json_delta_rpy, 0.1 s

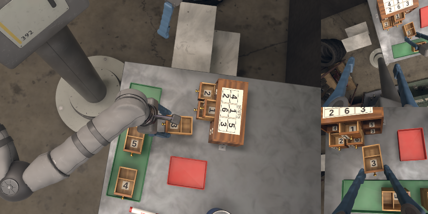R 517 77 904, 27 26 -93, 69 -72 0, 59. L 347 284 1139, 0 0 -100, 19 -98 0, 124. Camera 610 -40 1860, -15 15 -98, 69 72 0

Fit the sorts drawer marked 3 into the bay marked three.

{"right": {"position": {"x": 10.5, "y": 7.9, "z": -2.4}, "rotation": {"roll": 0.0, "pitch": 0.1, "yaw": -0.4}, "grip": 0.39}}
